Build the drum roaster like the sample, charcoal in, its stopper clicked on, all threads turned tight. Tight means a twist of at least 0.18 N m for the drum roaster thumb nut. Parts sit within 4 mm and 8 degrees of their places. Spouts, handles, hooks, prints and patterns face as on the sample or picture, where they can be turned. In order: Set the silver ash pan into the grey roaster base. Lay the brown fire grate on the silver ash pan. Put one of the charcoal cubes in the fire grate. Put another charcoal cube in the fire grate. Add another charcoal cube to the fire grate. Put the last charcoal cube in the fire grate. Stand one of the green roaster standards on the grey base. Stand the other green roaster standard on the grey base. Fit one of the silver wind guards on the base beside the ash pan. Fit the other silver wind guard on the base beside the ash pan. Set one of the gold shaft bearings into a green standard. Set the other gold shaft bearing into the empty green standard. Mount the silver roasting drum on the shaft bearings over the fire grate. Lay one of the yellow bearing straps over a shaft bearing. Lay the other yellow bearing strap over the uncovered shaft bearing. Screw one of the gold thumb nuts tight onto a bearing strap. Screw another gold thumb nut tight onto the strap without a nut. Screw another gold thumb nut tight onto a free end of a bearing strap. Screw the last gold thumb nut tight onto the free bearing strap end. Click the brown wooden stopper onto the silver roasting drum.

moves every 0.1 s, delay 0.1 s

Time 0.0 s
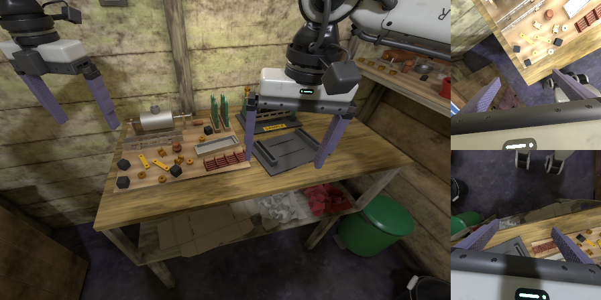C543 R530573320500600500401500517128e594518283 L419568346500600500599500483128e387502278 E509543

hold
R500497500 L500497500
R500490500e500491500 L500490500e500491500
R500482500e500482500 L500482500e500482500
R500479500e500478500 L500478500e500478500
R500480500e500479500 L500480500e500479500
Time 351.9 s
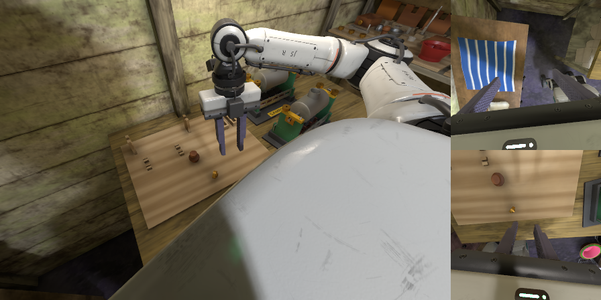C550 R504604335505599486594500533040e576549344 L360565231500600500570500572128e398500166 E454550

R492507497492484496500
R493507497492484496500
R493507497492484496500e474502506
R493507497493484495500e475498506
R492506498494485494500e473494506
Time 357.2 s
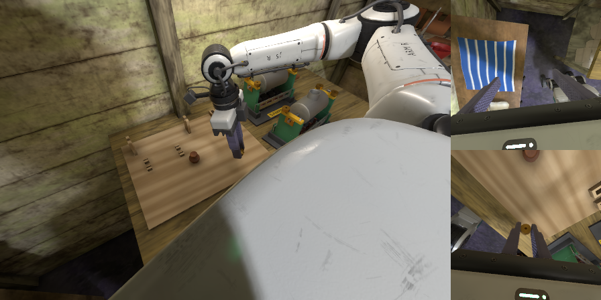C550 R513613342519598494530500596025e570535346 L360566231500600500570500572128e398500166 E454550

R526485513505500516500
R526485513505501516500
R525485513505501516500
R526485513505501516500
R526484513505501517500e537525445
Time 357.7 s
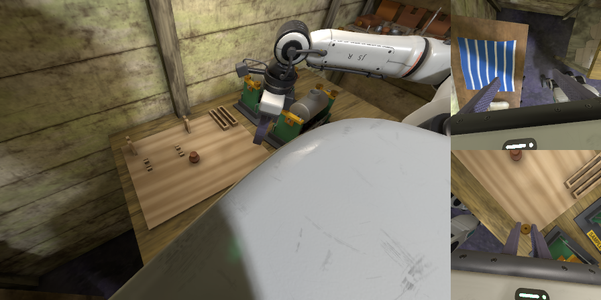C550 R527605349487599504530500595025e604541325 L360566231500600500570500572128e398500166 E454550

R525484512505501517500
R525484512505500516500
R526483513505500516500
R526483513505501516500
R526483513505501517500e503524464
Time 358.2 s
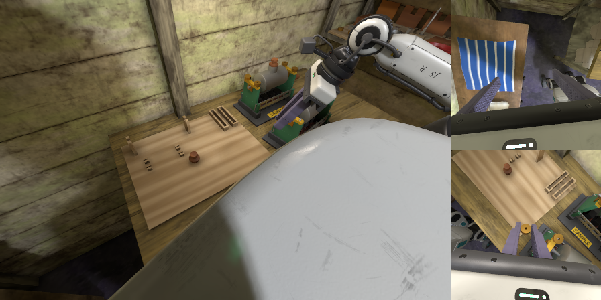C550 R541596356457589514531500595025e619554296 L360566231500600500570500572128e398500166 E454550

R526482513506500517500e499525470
R526482512506500516500e497522476
R525483512505501515500e496519483
R521491510504501513500
R516499508503500510500
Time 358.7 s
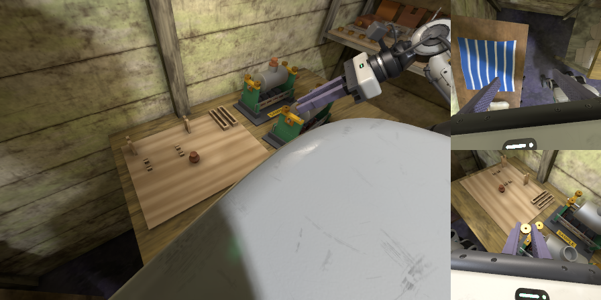C550 R555586363432570523532500595025e618566280 L360566231500600500570500572128e398500166 E454550

R509501504502500505500
hold
R500500500
R500500500500500500500
hold
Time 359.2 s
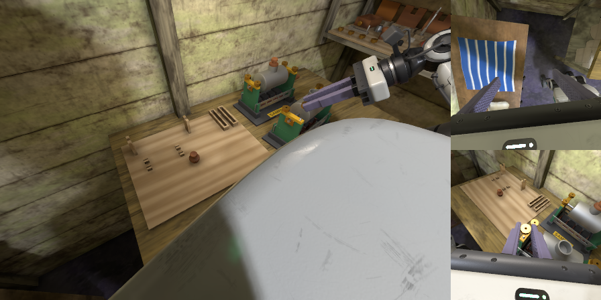C550 R558586364428565525532500595025e617570278 L360566231500600500570500572128e398500166 E454550

hold
R500509500
R500518500
R500519500500501500500
R500516500
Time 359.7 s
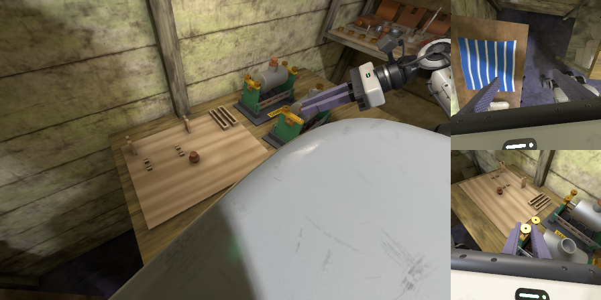C550 R558591364428564525532500595025e617571277 L360566231500600500570500572128e398500166 E454550

R500511499e497506497
R500507500
R500506500
R500505500
R500504500
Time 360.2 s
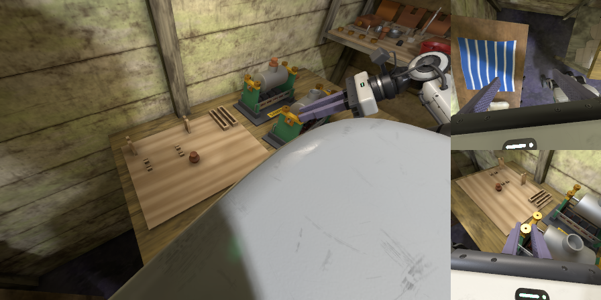C550 R558597364428565525533500594025e616573275 L360566231500600500570500572128e398500166 E454550

hold
hold
R500500500500500500500
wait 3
R500500500500500500510
R500500500500500500509
hold
hold
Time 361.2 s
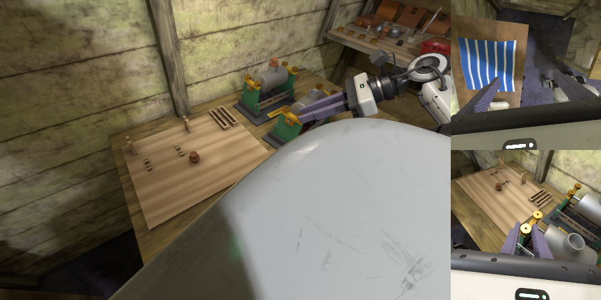C550 R558597364428564525533500594035e616573275 L360566231500600500570500572128e398500166 E454550

R500500500499500498500
R500501501497500491500
R500502501496500486500
R500502500495500485500
R501502499495500484500
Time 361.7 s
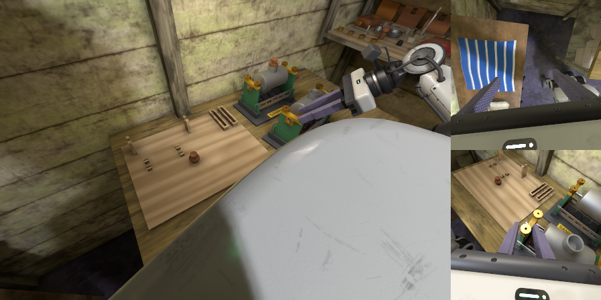C550 R558597364436573523533500594034e618568278 L360566231500600500570500572128e398500166 E454550

R501501500495500484500e503481522
R501501500494500484500
R501501500494500484500
R501502499495500485500
R501501500495500485500
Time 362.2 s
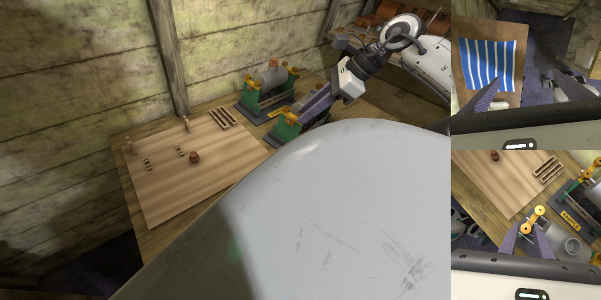C550 R559598364461591514533500594034e620556291 L360566231500600500570500572128e398500166 E454550

R501501500495500484500
R500502500494500484500
R500501500494500485500
R501501500495500485500
R501501499496500488500
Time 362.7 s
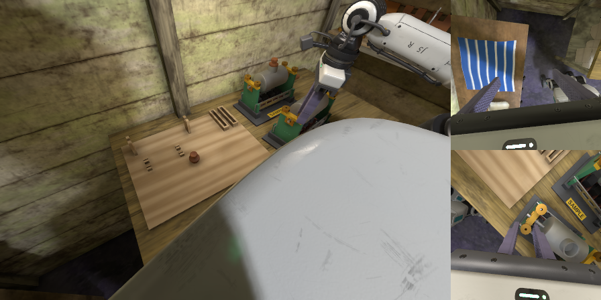C550 R559599364489599504533500594034e616546306 L360566231500600500570500572128e398500166 E454550

R500500500498500494500
R500500500
hold
hold
R500500500500478500500e500503500
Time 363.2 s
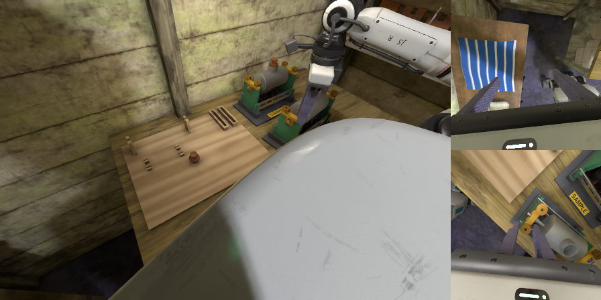C550 R559599364500600500533500594034e613544312 L360566231500600500570500572128e398500166 E454550

R500500500500455500500
R500500500500447500500
R500500500500447500500e499501501
R500500500500447500500
R500500500500447500500
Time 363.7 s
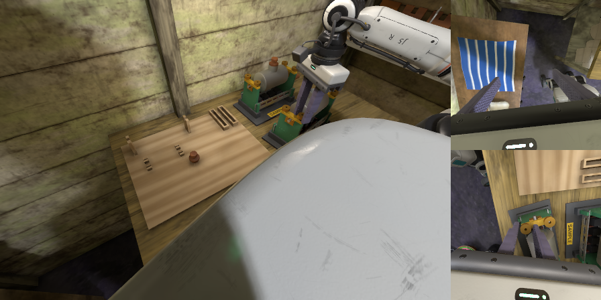C550 R559598364500600500462500593034e613543312 L360565231500600500570500572128e398500166 E454550

R500500500500447500500e500502499
R500500500500447500500
R500500500500446500500
R500501499500446500500
R500500500500447500500e500501500
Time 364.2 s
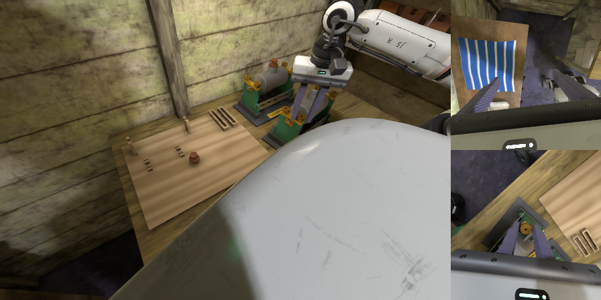C550 R559600364500600500402500517034e613544312 L360566231500600500570500572128e398500166 E454550

R500500500500451500500
R500500500500469500500
R500500500500489500500
hold
R500500500500500500487
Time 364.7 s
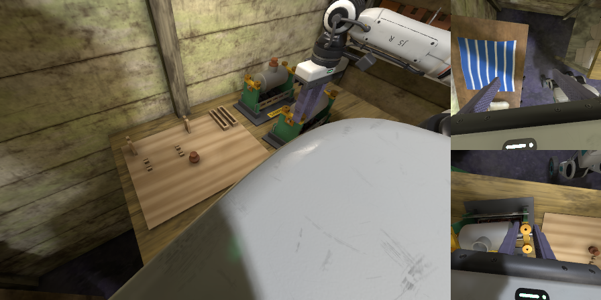C550 R559599364500600500412500452034e613544312 L360566231500600500570500572128e398500166 E454550

hold
hold
hold
hold
hold
R500500500500504500500
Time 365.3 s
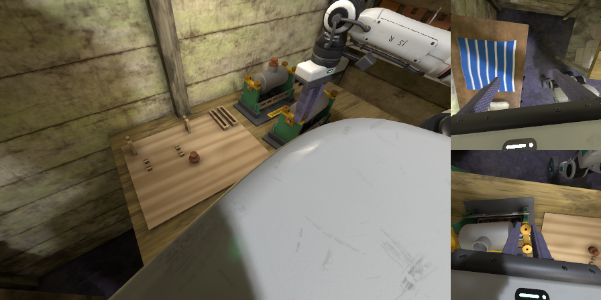C550 R559599364500600500413500452025e613544312 L360566231500600500570500572128e398500166 E454550

R500500500500523500500e499502501
R500500500500542500500
R500500500500551500500
R500500500500553500500e499500501
R500500500500554500500
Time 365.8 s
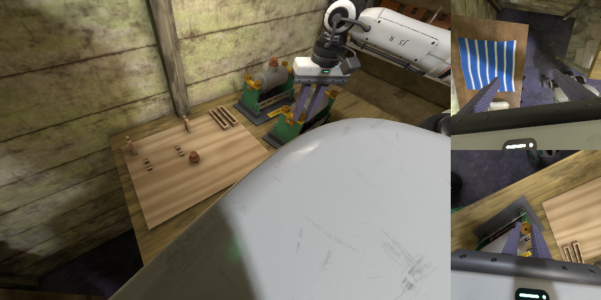C550 R559599364500600500401500512025e613544312 L360566231500600500570500572128e398500166 E454550

R500500500500554500500e498502502
R500500500499554500500
R500499500499553500500
R500499500500553500500e499500501
R500499500500554500500
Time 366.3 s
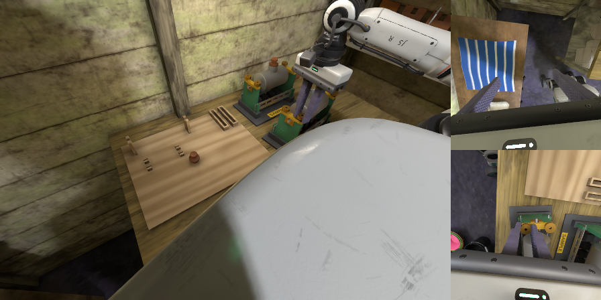C550 R559599364500600500458500591025e613544312 L360566231500600500570500572128e398500166 E454550

R500499500500554500500
R500499500500553500500e499501501
R500499500500553500500
R500499500500554500500
R500499500500554500500e499501501
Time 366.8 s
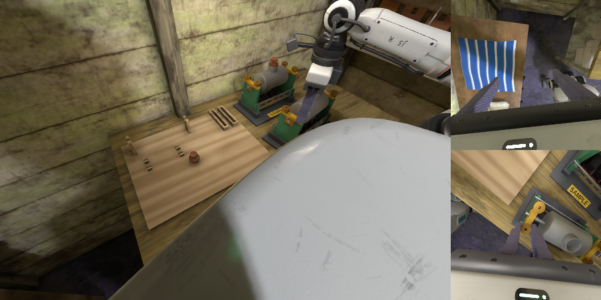C550 R559599364500600500554500584025e613544312 L360566231500600500570500572128e398500166 E454550

R500499500500554500500
R500499500500553500500
R499499500500553500500e499501501
R499499500500554500500
R500499500500554500500
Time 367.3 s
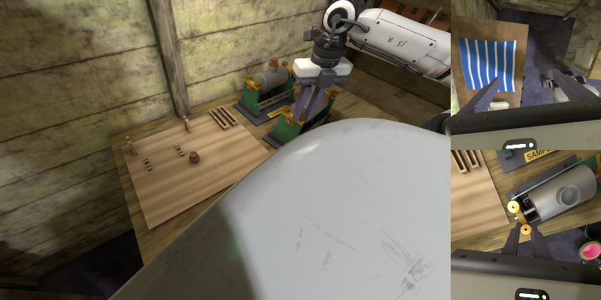C550 R559599364500600500600500498025e613545312 L360566231500600500570500572128e398500166 E454550

R500499500500553500500e500501500
R500499500500553500500
R500499500500554500500
R500499500500554500500e499501501
R500499500500554500500
